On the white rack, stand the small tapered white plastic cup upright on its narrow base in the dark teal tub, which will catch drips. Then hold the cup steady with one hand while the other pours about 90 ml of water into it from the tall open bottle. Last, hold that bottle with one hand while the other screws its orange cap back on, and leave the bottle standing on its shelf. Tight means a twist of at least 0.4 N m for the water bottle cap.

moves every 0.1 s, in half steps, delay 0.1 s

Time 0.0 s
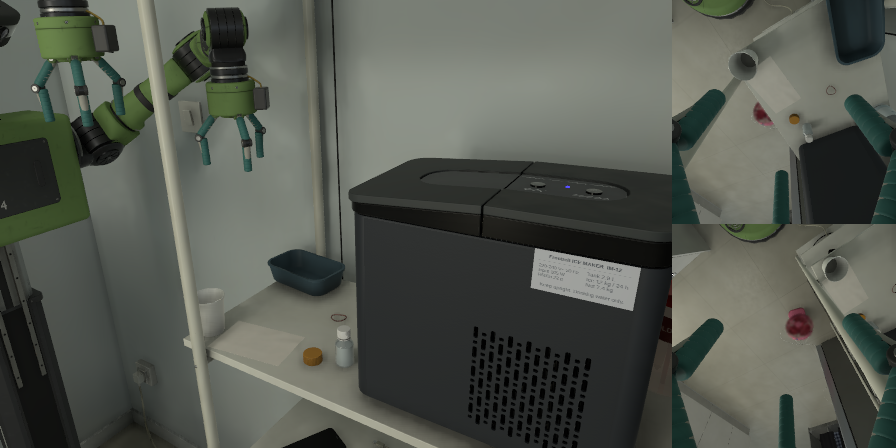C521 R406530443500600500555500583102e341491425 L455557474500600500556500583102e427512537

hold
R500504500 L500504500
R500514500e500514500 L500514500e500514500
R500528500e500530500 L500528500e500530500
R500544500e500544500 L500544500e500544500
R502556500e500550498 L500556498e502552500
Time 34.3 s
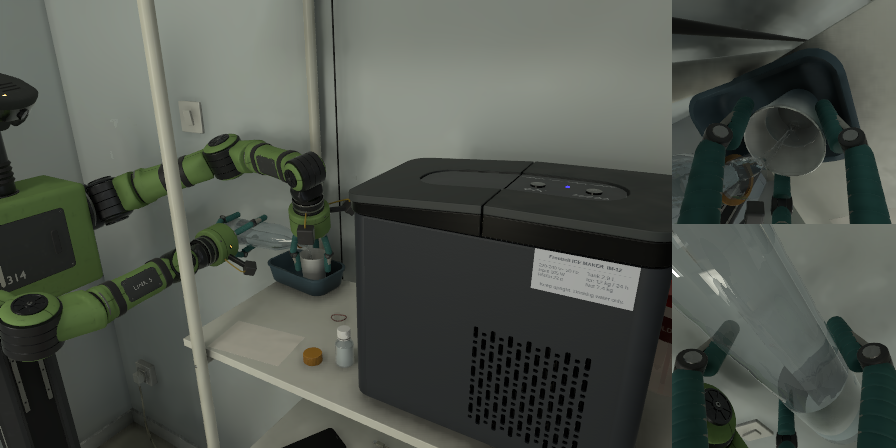C521 R447609531551498586509600497081e376609426 L485618503501595530580517442060e436567537

R500524502491500487500
R500518502493500489500
hold
R500504500
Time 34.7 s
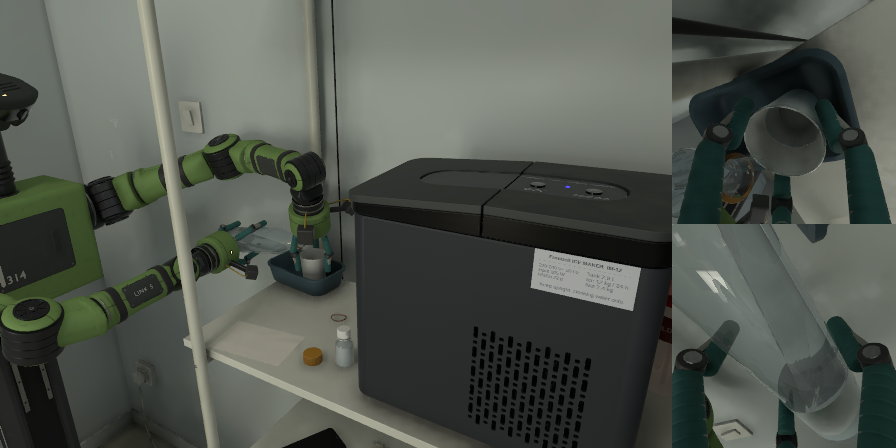C521 R447613531551498586517598491081e375611427 L485618503501595530580517442060e436567537

hold
hold
hold
hold
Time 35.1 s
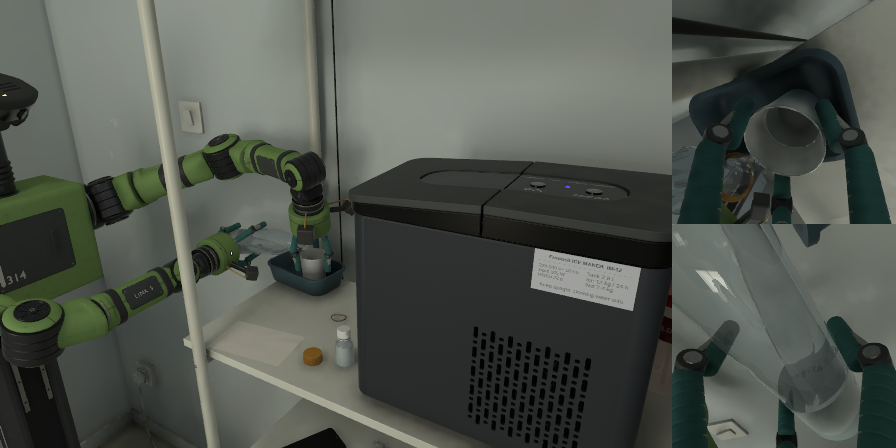C521 R447613531551498586518598491081e375611427 L485618503501595530580517442060e436567537

hold
hold
hold
hold
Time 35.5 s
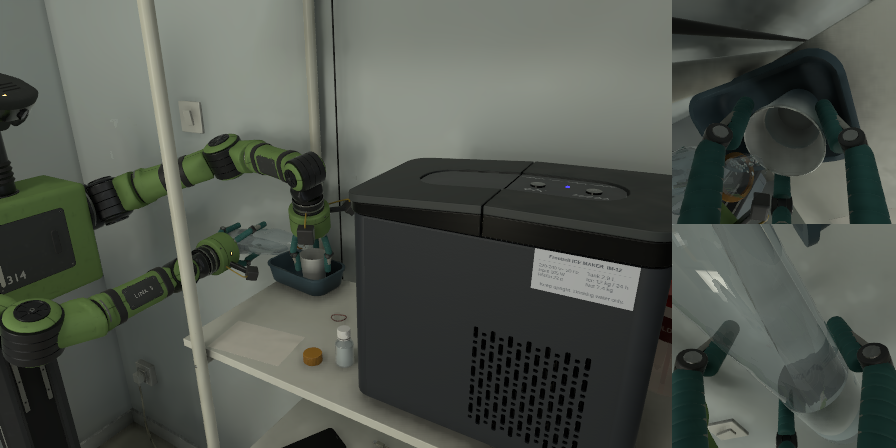C521 R447613531551498586518598491081e375611427 L485618503501595530580517442060e436567537

hold
hold
hold
hold
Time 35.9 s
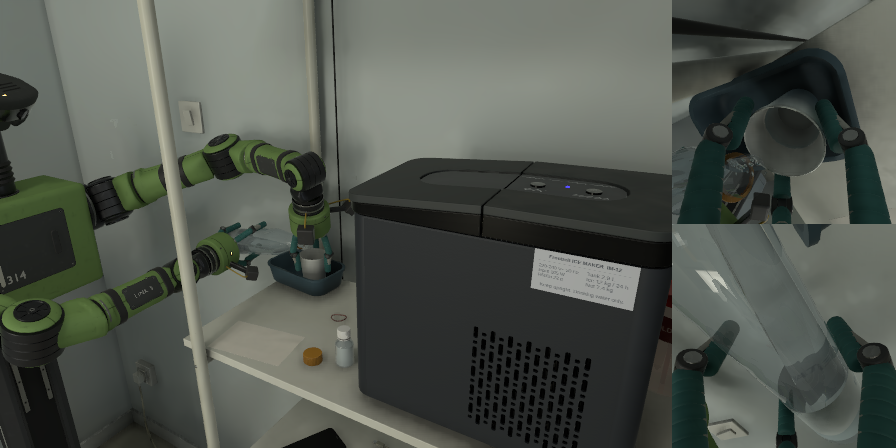C521 R447613531551498586518598491081e375611427 L485618503501595530580517442060e436567537

hold
R496502502498500498500
R491502505495500493500
R483496511489500485500
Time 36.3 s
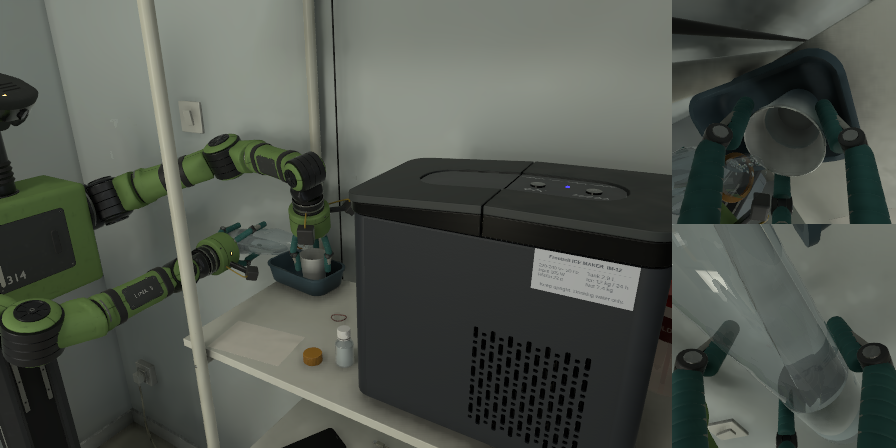C521 R447613531551499586518598491081e375612427 L485618503501595530580517442060e436567537

R475486512484502478500
R470482503478506476500
R469484491474510476500
R474502476472514475500e478538480
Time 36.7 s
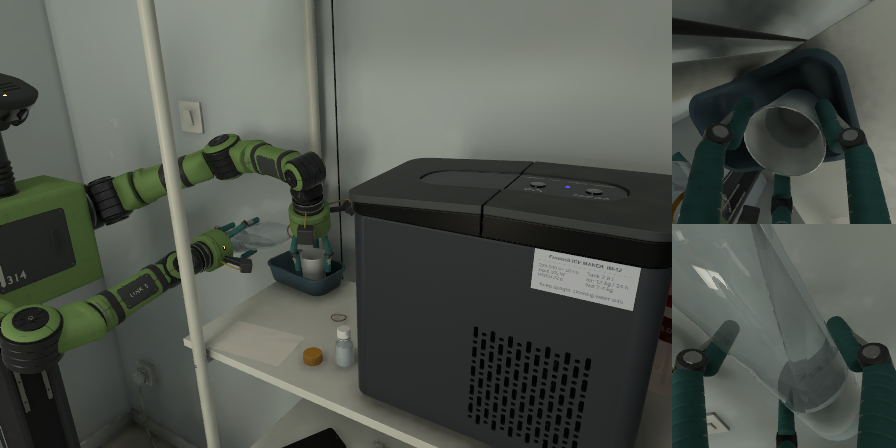C521 R442611533553501585530593479081e373616425 L485618503501595530580517442060e436567537

R477520464470516475500e472546477 L500502500502500500521
R480532452470518477500e468548473
R481530448468520477500e468540471
R481526444468520479500e471530469 L500500500
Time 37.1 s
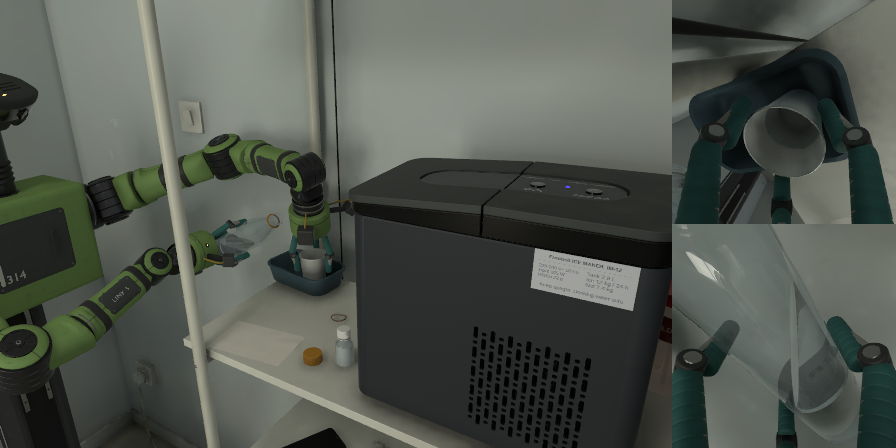C521 R438615526562508578541582459081e368624421 L485619503501595531580518442080e436567537

R481520440468520479500
R482516436470520479500 L498494498
R484512432468520477500 L499486494
R484506428468520477500 L499472486498500500500
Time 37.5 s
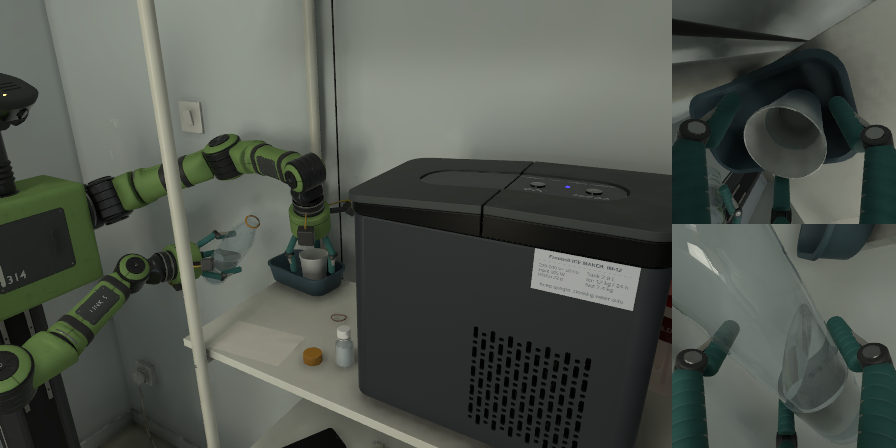C521 R435618515573513567544565439081e363627414 L485618503501595531580518442081e436567536

R487498423468520477500 L498464476
R487490419468520477500 L498464456494502497500e491480465
R488484415468520477500 L498472434490504495500
R488478409468520477500 L500490410482508494500
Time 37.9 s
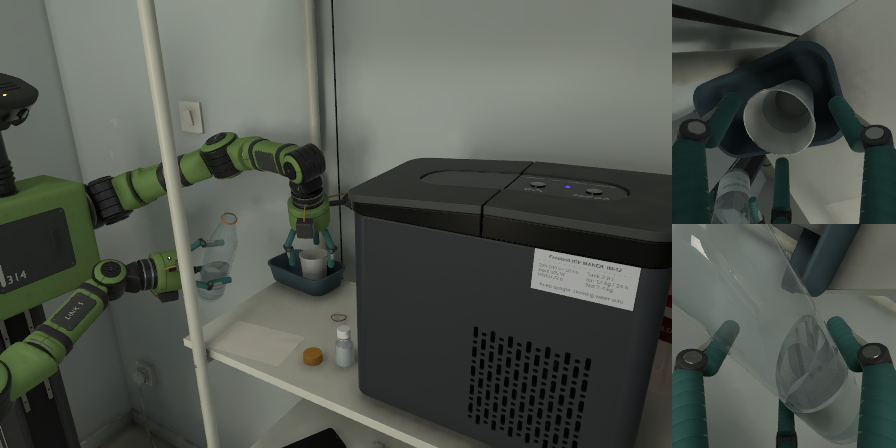C521 R433618501583514554544545422081e359625405 L485613498502596529580516442081e435564531

R490474405468522479500 L500506392478510494500
R493468401468522479500 L499518381477510492500
R493462401468520479500 L497522375475510490482
R493460401470520477500 L497522373473510490500
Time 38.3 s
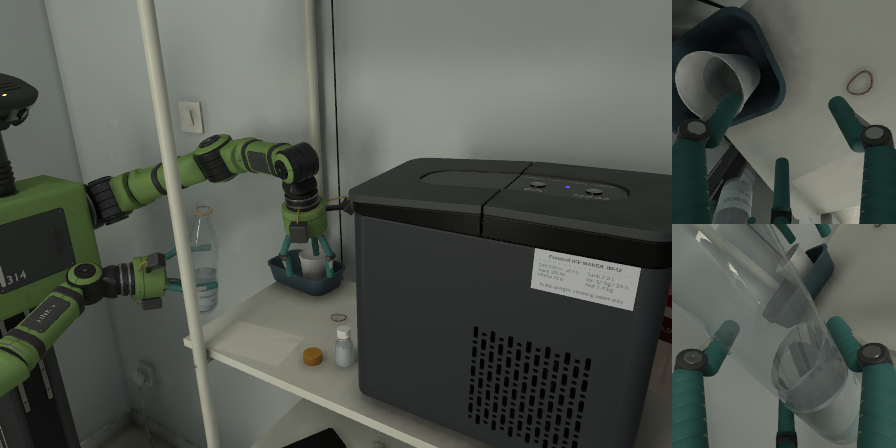C521 R431613483591511540537522410081e353619395 L485614479507598516577505436080e434566520

R494460407472518479500 L497520371473512490478e487516441
R496470427477514484500 L497518371471512489500e485514438
R498478450483510488500 L497516373471512487500e485514438
R498488474 L498512385473510488500
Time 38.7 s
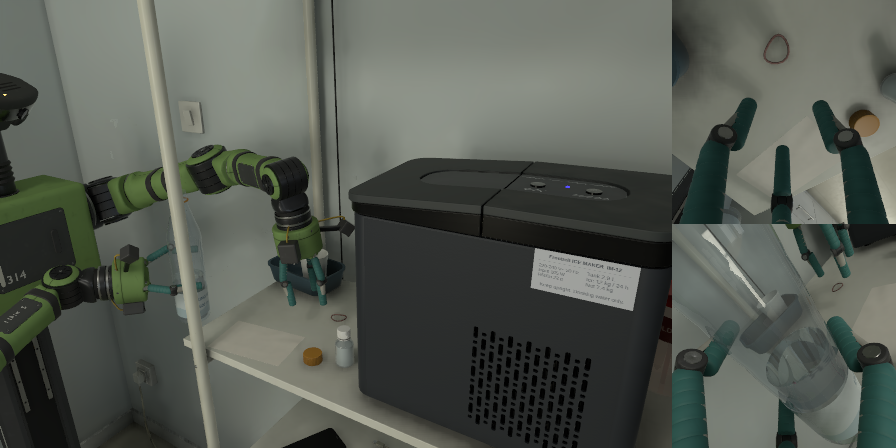C521 R430607468595506529529503404081e347614388 L484617456514599499572489431055e432569509

L497508399477510490500
L499506424483508492500
L499504448486506495500
L500502472
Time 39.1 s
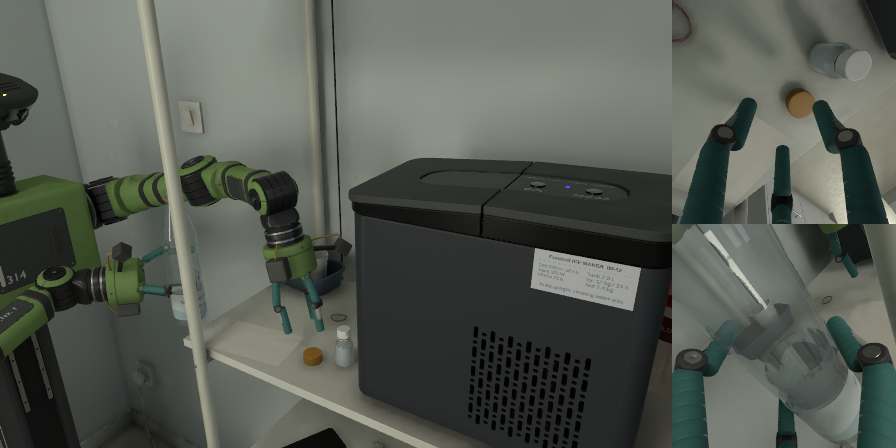C521 R430606466596505527527500404081e346613387 L484619438519597485567476430055e429572500

hold
hold
hold
L502504500
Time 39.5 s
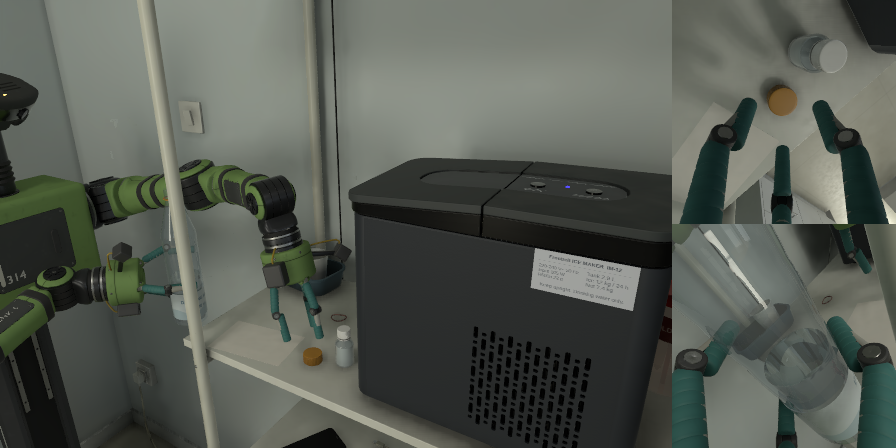C521 R430606466596505527527500404081e346613387 L484619436520596483566474430055e429573500

L504512500
L504522498
L506530497502500500496
L506534497
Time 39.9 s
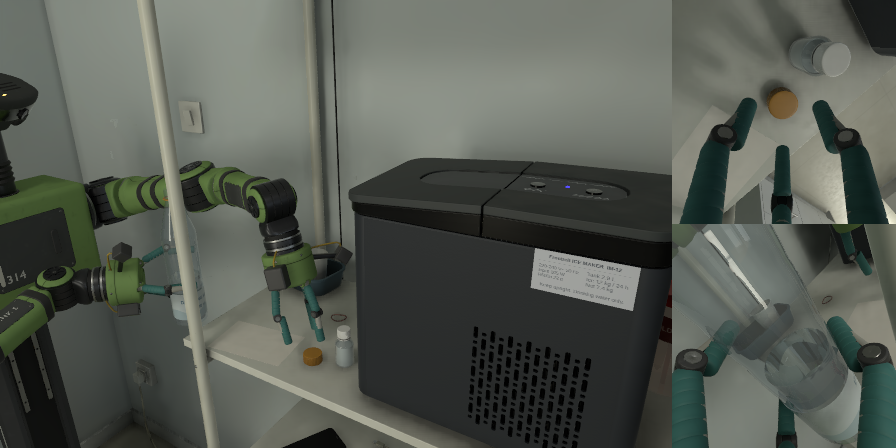C521 R430606466596505527527500404081e346613387 L485622436520596483566474430055e429575499

L506536497502500502492
L504534496
L505528494
L504520496
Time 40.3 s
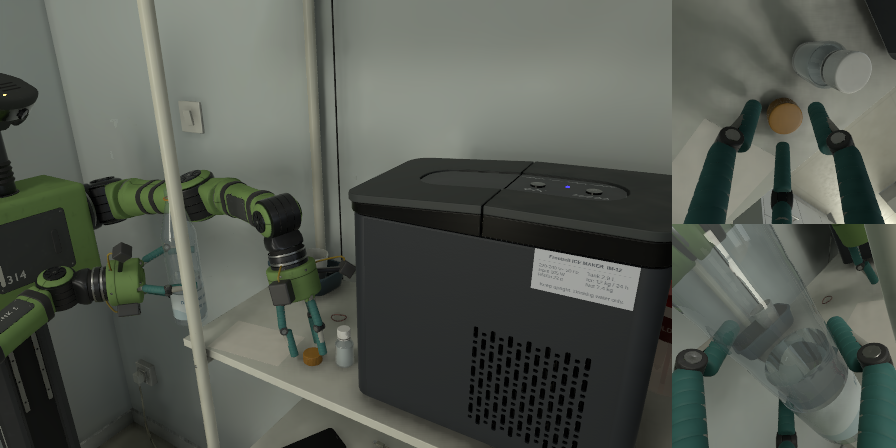C521 R430606466596505527527500404081e346613387 L486628435519597484566475429047e428579496

L502512496
hold
hold
hold
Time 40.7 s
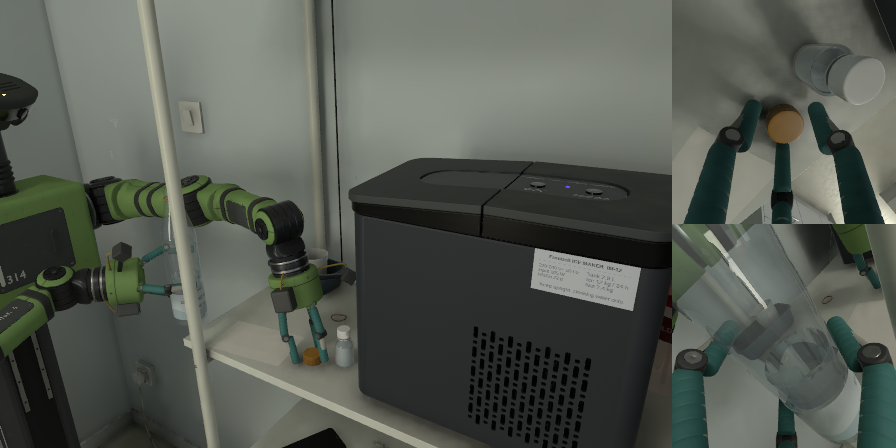C521 R430606466596505527527500404081e346613387 L486629435519597484566475430047e427580495

L502506498500500500482
hold
hold
hold
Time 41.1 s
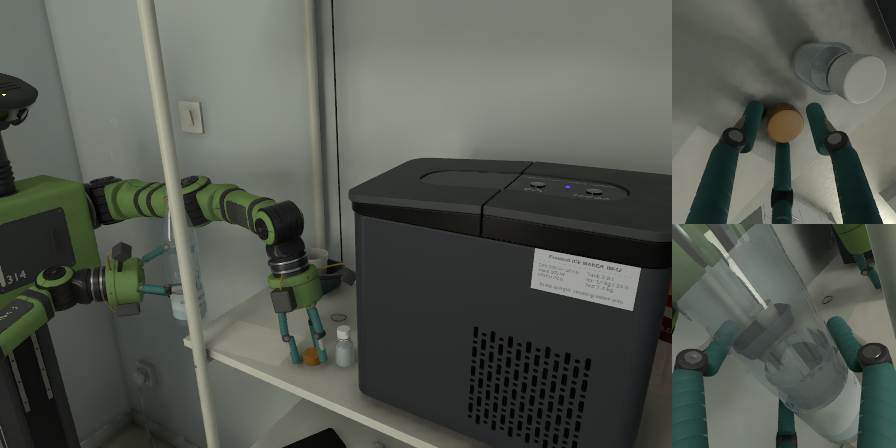C521 R430606466596505527527500404081e346613387 L486630435518597483566475429033e427580494

L502504500
hold
hold
L502504500500500498505
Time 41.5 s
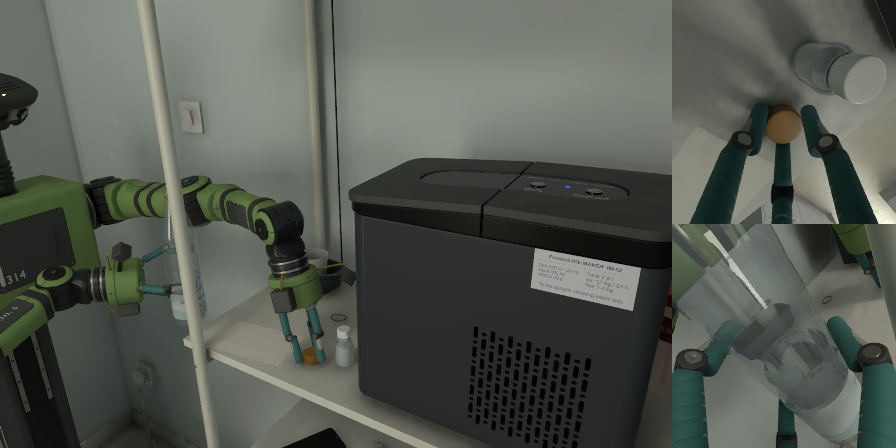C521 R430606466596505527527500404081e346613387 L486630435519597483566475430033e427580495

hold
hold
hold
hold
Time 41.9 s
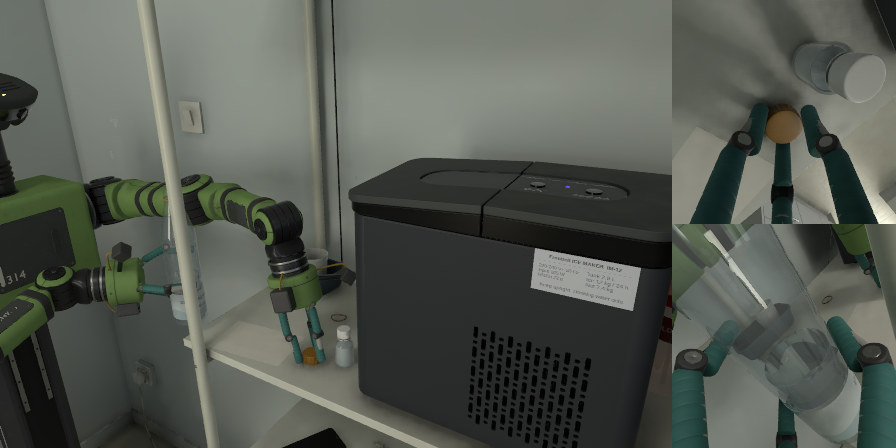C521 R430606466596505527527500404081e346613387 L486629435519597483566475429033e428579496

hold
hold
hold
hold
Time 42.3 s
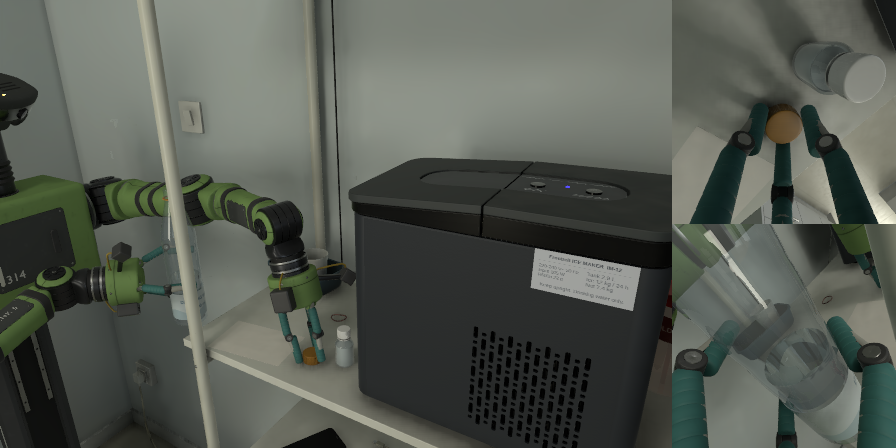C521 R430606466596505527527500404081e346613387 L486629435519597483566475429033e428579496

hold
hold
hold
hold
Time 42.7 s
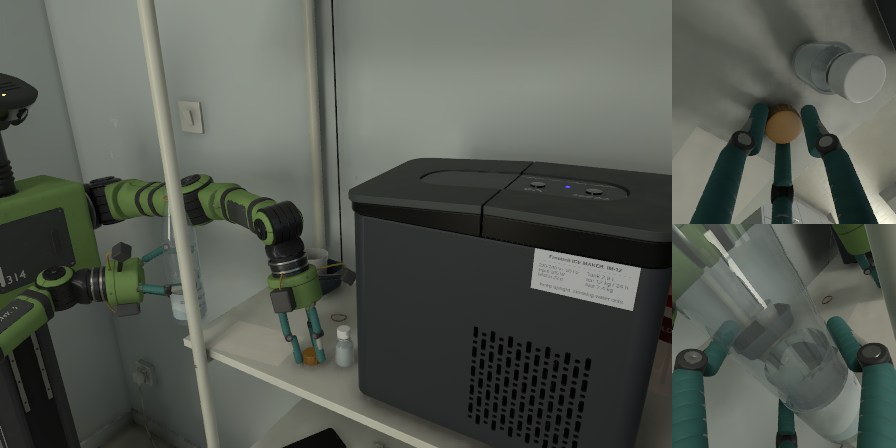C521 R430606466596505527527500404081e346613387 L486629435519597483566475429033e428579496

hold
hold
hold
hold
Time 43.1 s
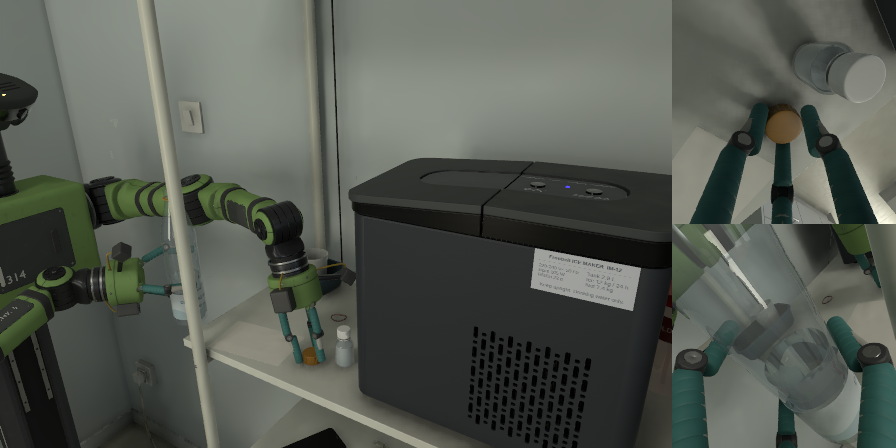C521 R430606466596505527527500404081e346613387 L486629435519597483566475429033e428579496

hold
hold
hold
hold
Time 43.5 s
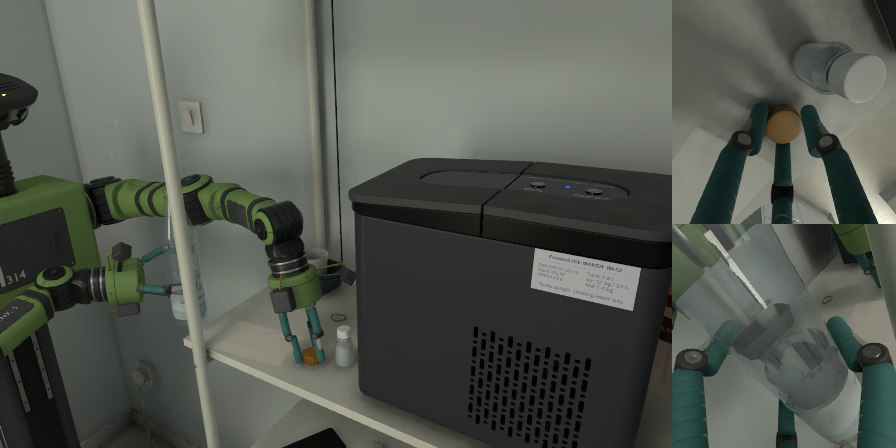C521 R430606466596505527527500404081e346613387 L486629435519597483566475429033e428579496

hold
hold
hold
hold
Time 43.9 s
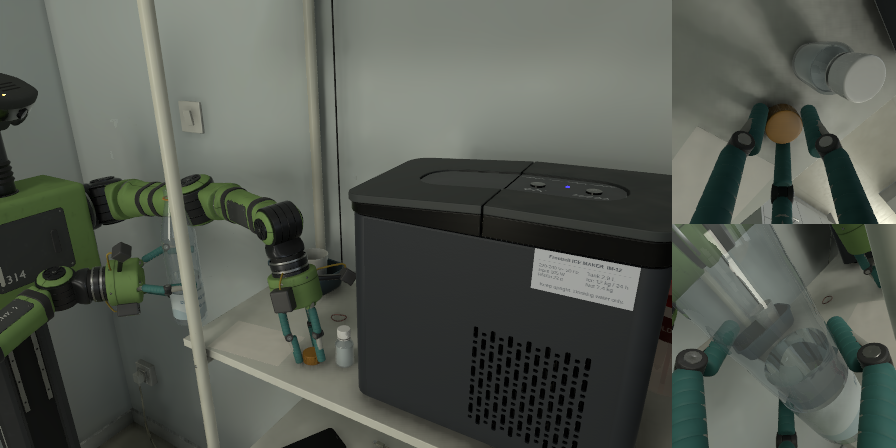C521 R430606466596505527527500404081e346613387 L486629435519597483566475429033e428579496

hold
hold
hold
hold
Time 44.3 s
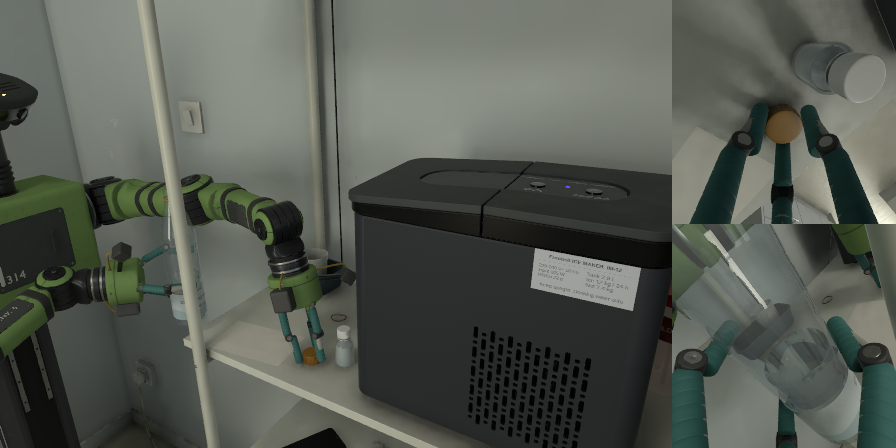C521 R430606466596505527527500404081e346613387 L486629435519597483566475429033e428579496

hold
hold
hold
hold
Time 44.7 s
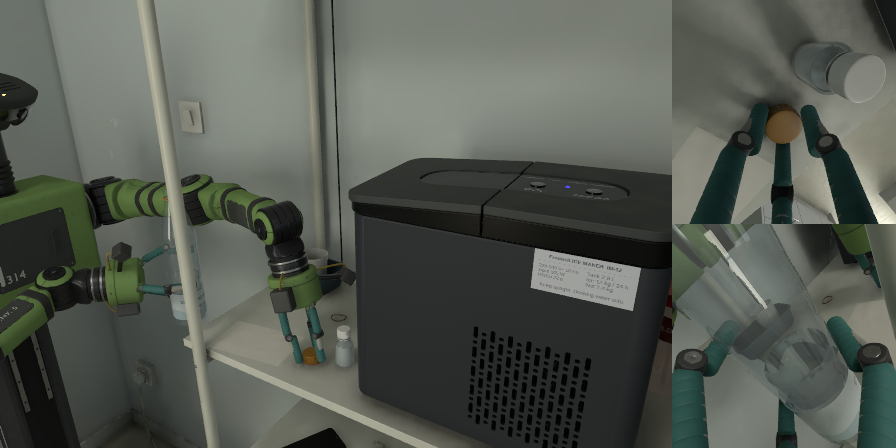C521 R430606466596505527527500404081e346613387 L486629435519597483566475429033e428579496

hold
hold
hold
hold
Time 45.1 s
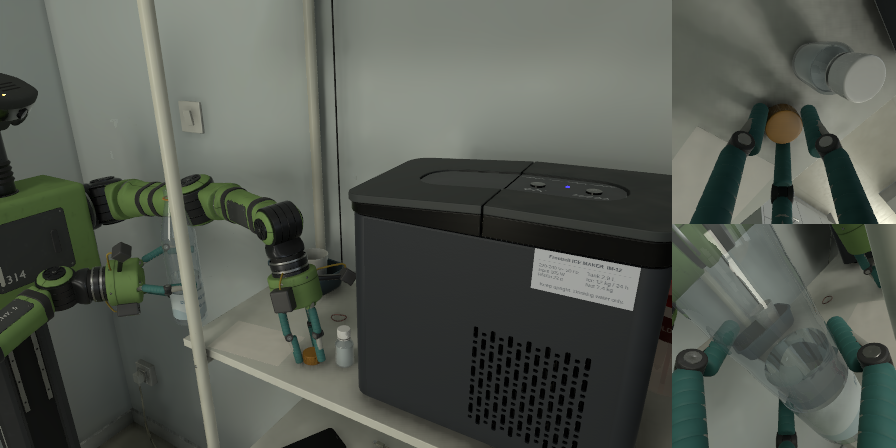C521 R430606466596505527527500404081e346613387 L486629435519597483566475429033e428579496

hold
hold
hold
hold
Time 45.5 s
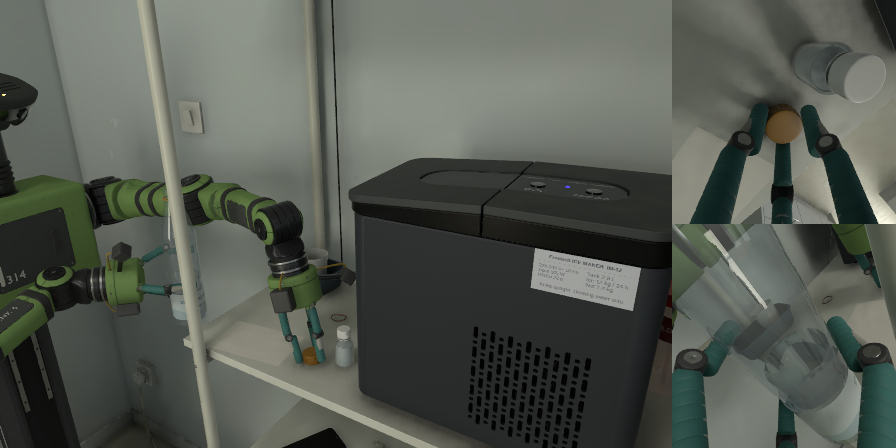C521 R430606466596505527527500404081e346613387 L486629435519597483566475429033e428579496

hold
hold
hold
hold
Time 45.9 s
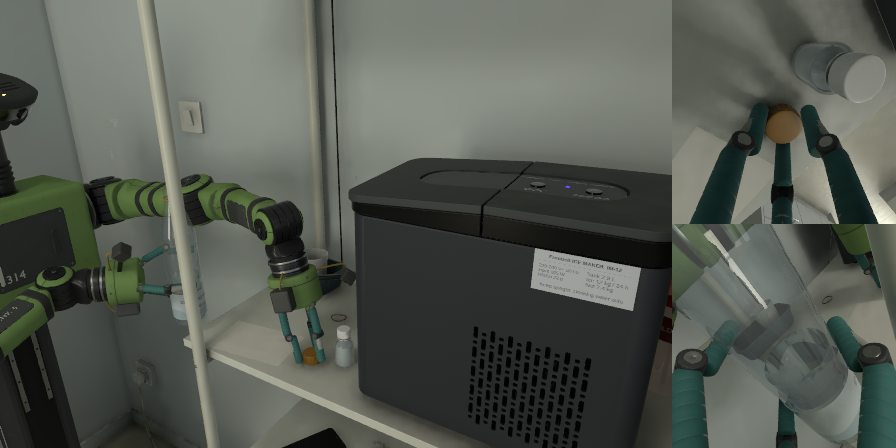C521 R430606466596505527527500404081e346613387 L486629435519597483566475429033e428579496

hold
hold
R500496500 L502502500
R500486500e500492502 L502492500e495488491
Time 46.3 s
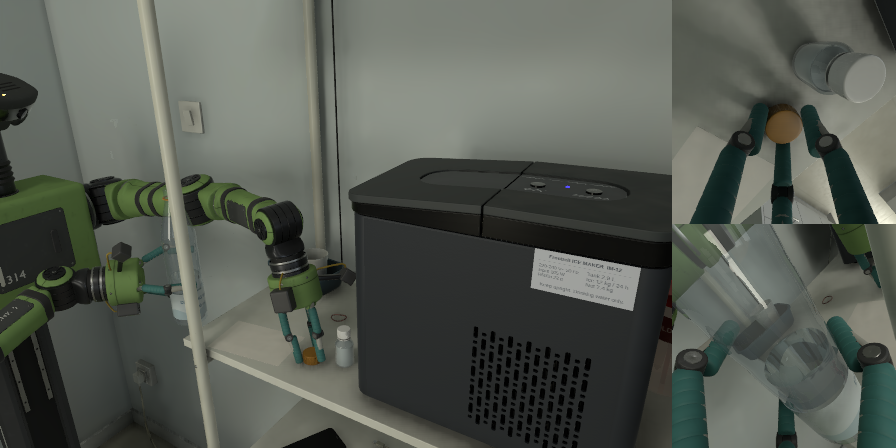C521 R430606466596505527527500404081e346613387 L486629435519597483566475429033e428579496

R500472500e500478502 L502478500e495474491
R500456500e502462500 L502458500e495462491
R498452500e502454500 L500450500500500500500e497460494
R498450502e502452500 L498448502e498456496
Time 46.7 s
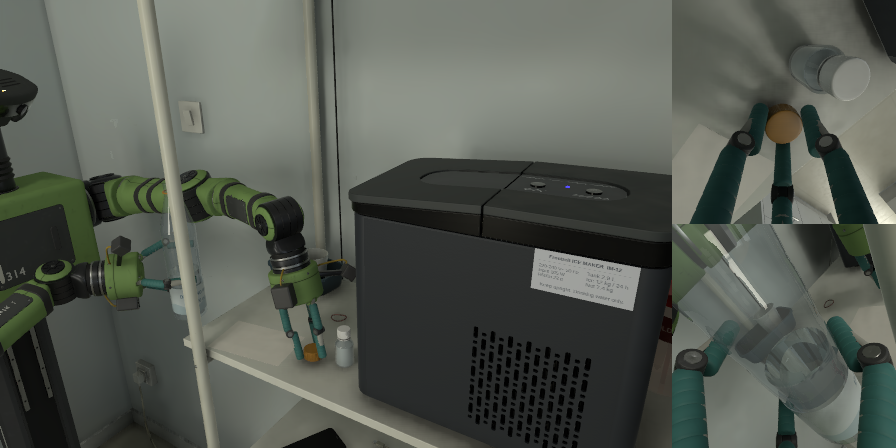C521 R430601466596505527527500404081e347608387 L487625435519597484566475429033e427574494

R500452500e500454500 L498452500e498456498
R500452500e500454500 L500454500e500452500
R500452500e500452500 L500452500e500452500
R500454500e500452500 L500454500e500452500
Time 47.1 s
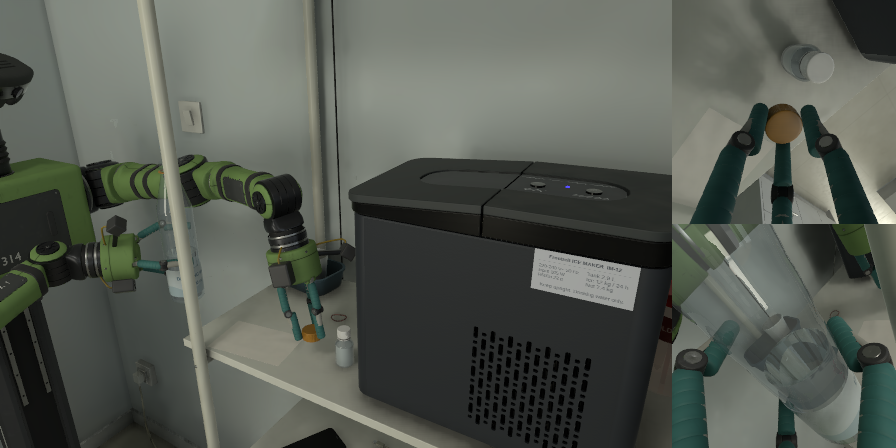C521 R430592466596505527527500404081e347599387 L486616435519597484566475429033e427565494

R500452500e500452500 L500452500e500452500
R500452500e500452500 L500452500e500452500
R500450500e500452500 L500452500e500452500
R500452500e500452500 L500452500e500452500
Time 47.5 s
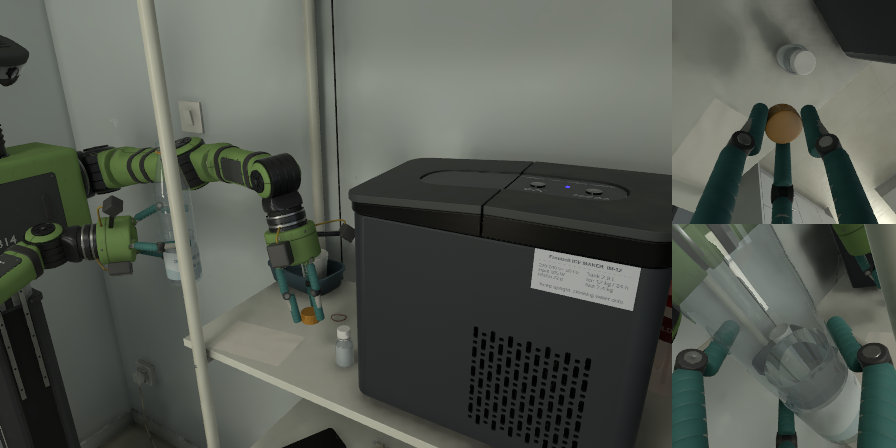C521 R430584466596505527527500404081e347591387 L486607435519597484566475429033e427557494

R498448500e500450500 L500450500e500450500
R498448500e500448500 L500448500e500450500
R498448500e500448500 L498448500e500448502
R500454500e500452500 L498454500e502452502
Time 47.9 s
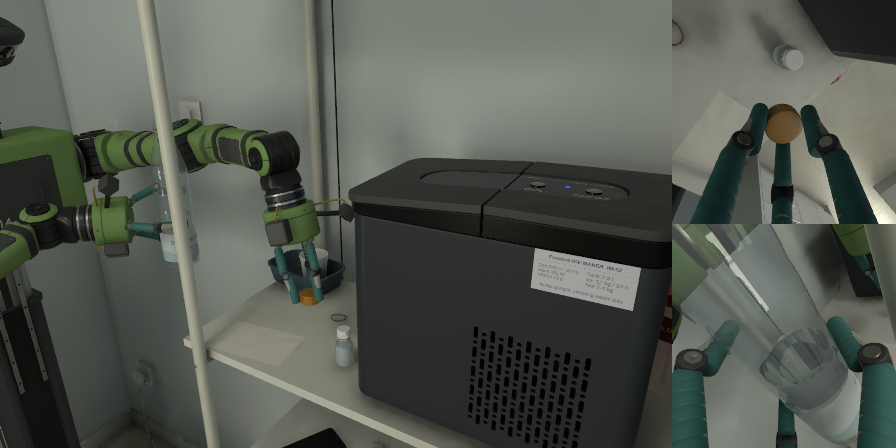C521 R430574466596505527527500404081e347582387 L487598435519597484566475429033e427548494

R500466500e498462502 L500466500e503456506
R500480500 Le502470504
L500494502
L500498500
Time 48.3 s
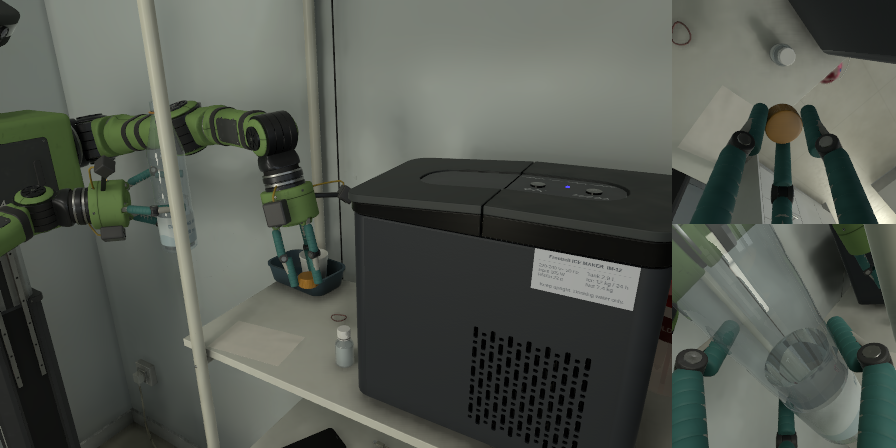C521 R430569466596505527527500404081e346577387 L486593435519597484566475429033e427542495

hold
hold
hold
R508506503500502500500 L496494504500498500500
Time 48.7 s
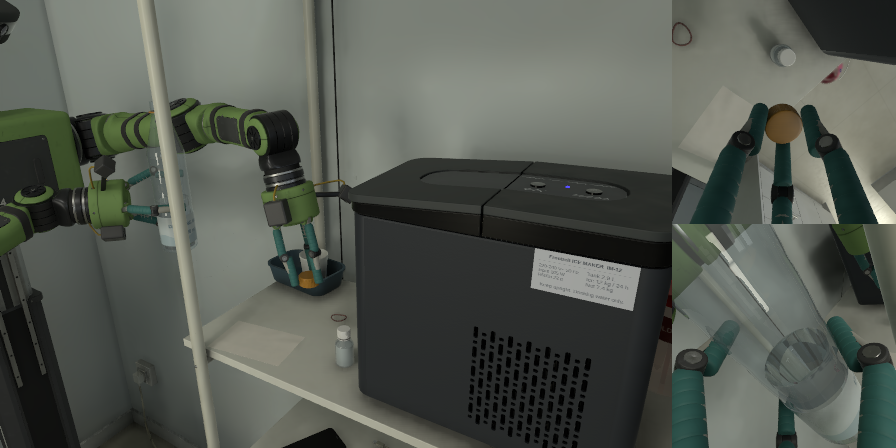C521 R430569466596505527527500404081e346577387 L487593435519597484566475429033e427542494

R520518506 L493486509500494500500
R537538511500506500500 L490474519500488500500
R551552517500506500500 L486464527500482502500
R566570520500510500500 L479454534500478502500
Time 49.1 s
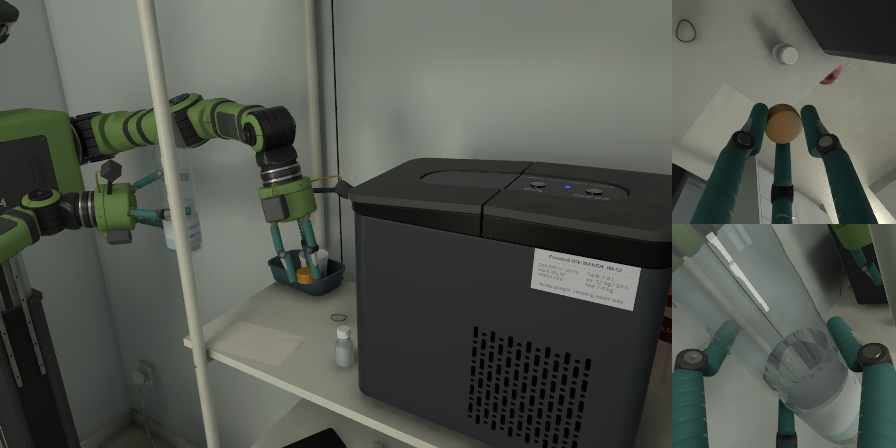C521 R434573467597505525525500403081e349581391 L485590437520597485570475433033e430537501

R576580523500510500500 L474448540500474502500
R582586523500512500500 L472442542500472502500
R584588524500512502500 L474440542502470502500
R582588523500512502500 L476440540502470502500
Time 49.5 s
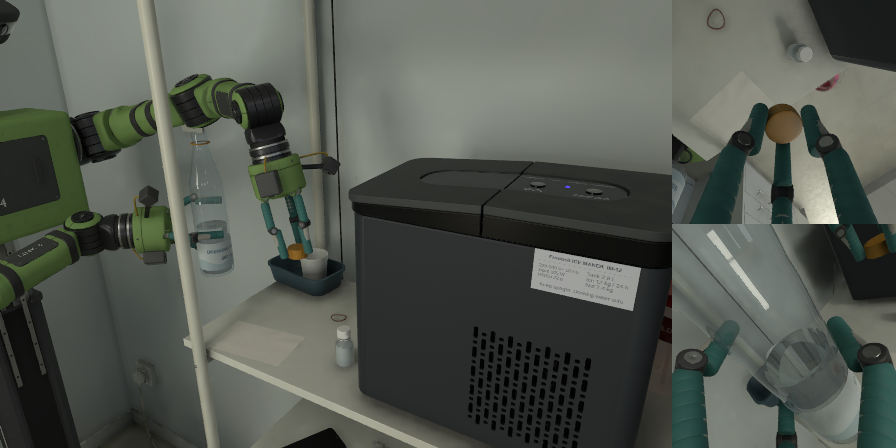C521 R448587471598504519519501402081e355590403 L481581443522597488580475445033e432529511

R578586521500510502500 L476442540502470502500
R567578518500508500500 L478442540500470502500
R555568515500506500500 L478444540500470502500
R539556512 L478448540500468502500
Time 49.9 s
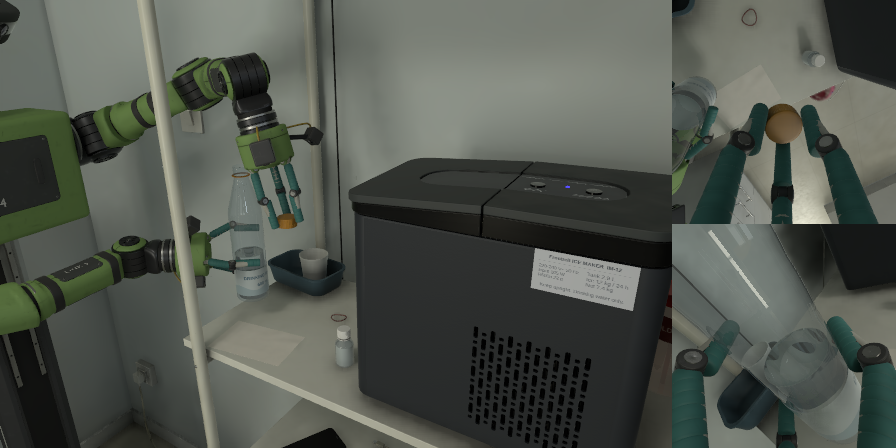C521 R462603474599505513513501401081e359597417 L477570451523597492589476461033e431522517

R525544508500504502500 L476452540502468504500
R514532503 L476460540502468504500
R508522501 L476466540502468502500
R504512500 L476474542500468502500
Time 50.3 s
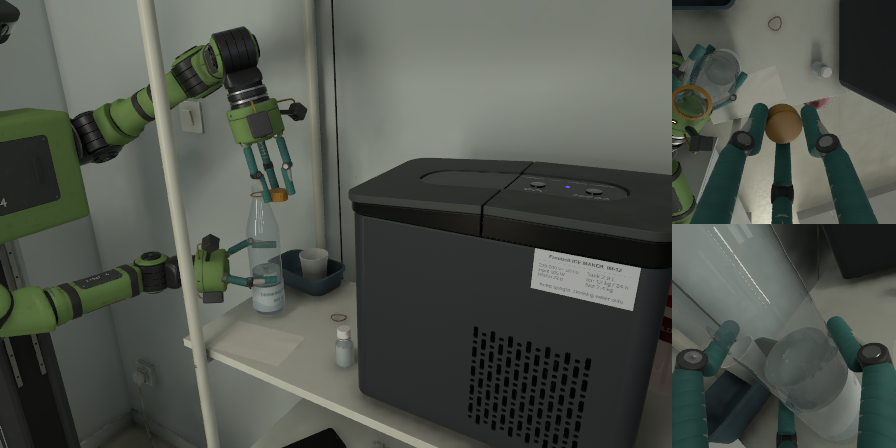C521 R467610476599505511511501401081e360599421 L473563457522597496595478477033e430519521

R500506502 L474482544500468502500
L472490546500470502500
L472496546502470502500
L474500542502472502500
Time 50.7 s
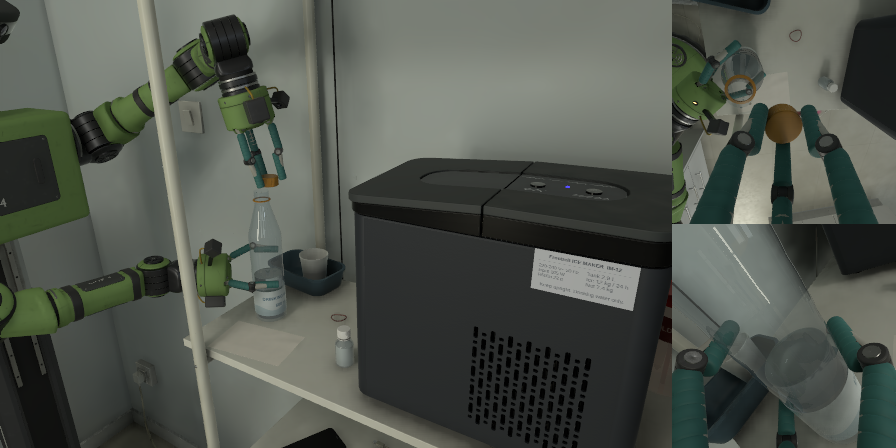C521 R467612476599506511511501401081e360600423 L468559466522598501598478498033e430515530

L477502536502474502500
L482502526500482502500
L486502519500488502500
L493502509500494500500
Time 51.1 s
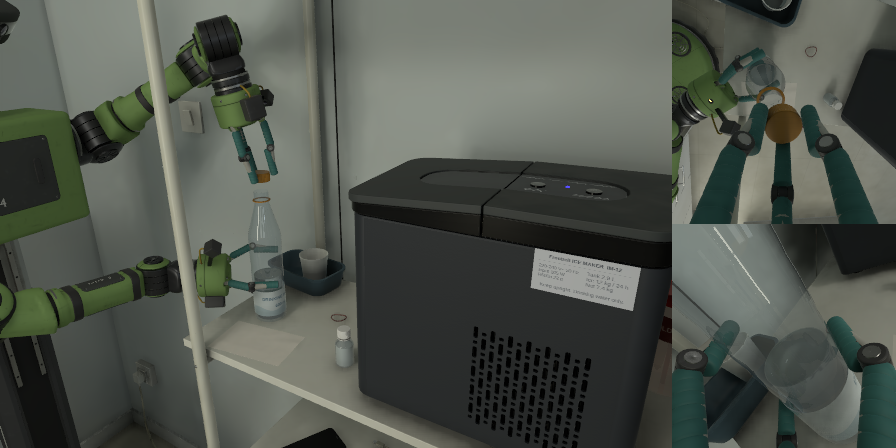C521 R467612476599506511511501401081e360600422 L464559472520598504597479513033e430515535

hold
hold
hold
hold
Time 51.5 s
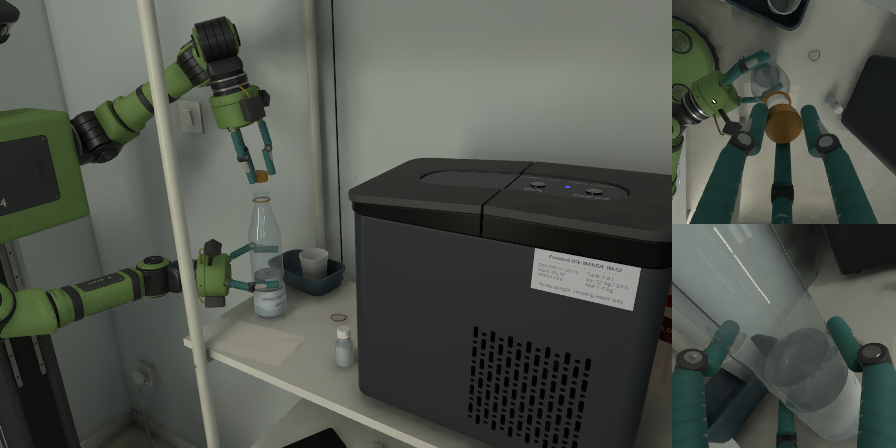C521 R467612476599506511511501401081e360600422 L464560472520598505597479514033e429515535

L498504500
L498508500502500498500
L500512498502500496500
L500512498502500496500
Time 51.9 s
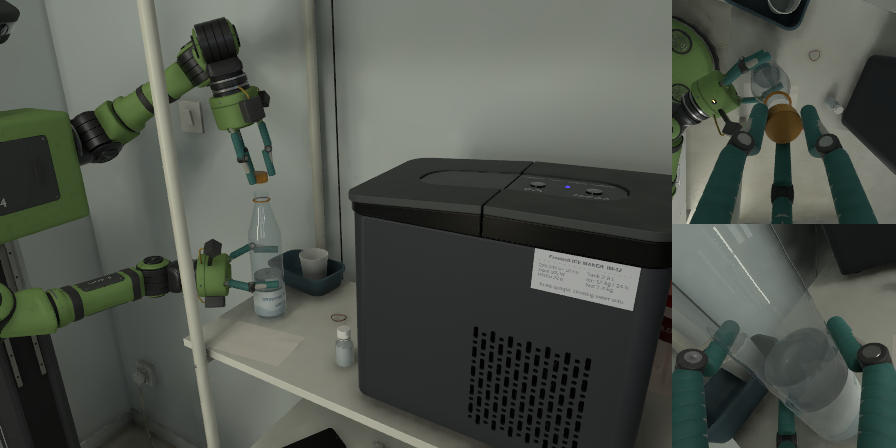C521 R467612476599506511511501401081e360600422 L464560472521598505597479514033e430515535

L500514498
L498514500
L500514500500500498500e498496500
L500514500e498496500
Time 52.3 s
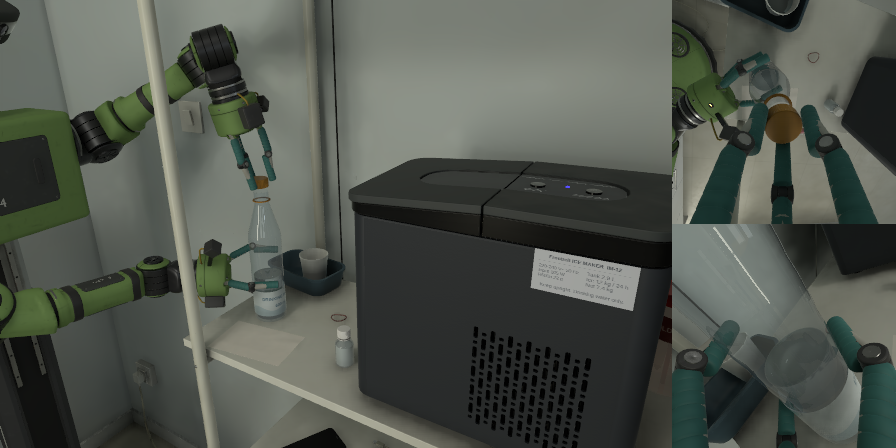C521 R467612476599506511511501401081e360600422 L464563472522597506596477514033e430515535

L500512500
L498512500
L498514500
R500500500 L500500500
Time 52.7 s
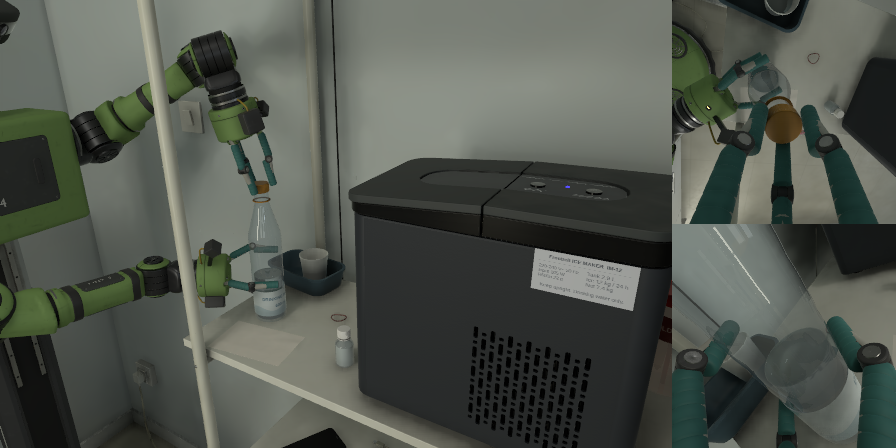C521 R467612476599506511511501401081e359600423 L464565472523597506596476514033e430515535

hold
hold
hold
hold
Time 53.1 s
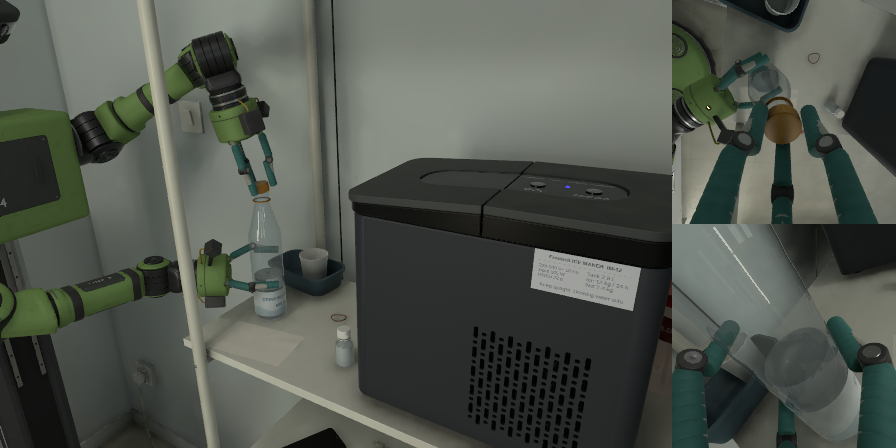C521 R467612476599506511511501401081e360600423 L464565472523597506596476514033e430515535

hold
L500498500500500504500
L500498502499500512500
L502498502498500518500
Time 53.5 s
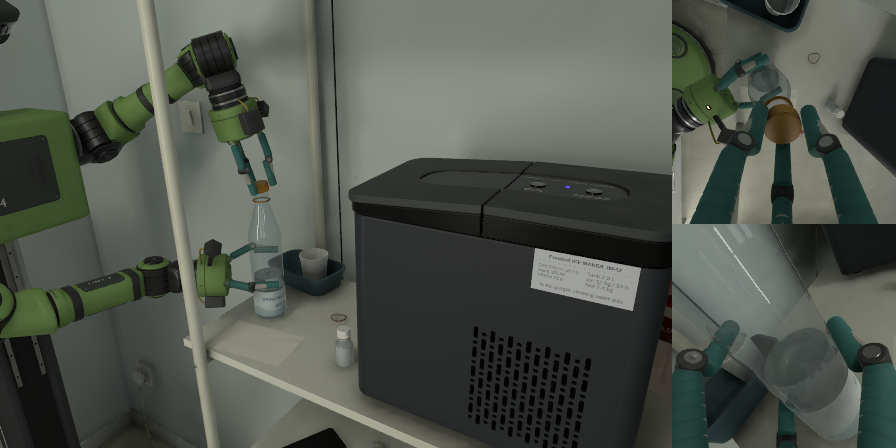C521 R467612476599505511511501401081e360600423 L464564472522597506596478514033e430516535

L502498502498500518500
L502500502499500514500
L500502500
L500508500
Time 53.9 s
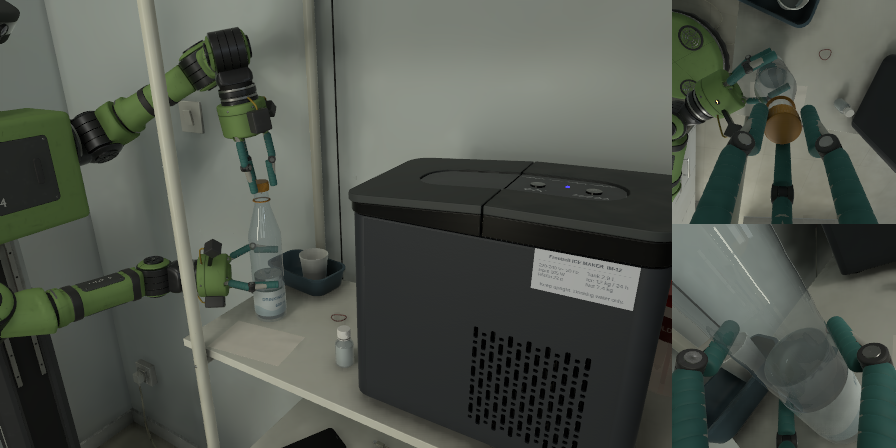C521 R467612476599506511511501401081e360600423 L464564472512599505598488514033e431517534

L500510500
L500514500
L500514500
L500512500
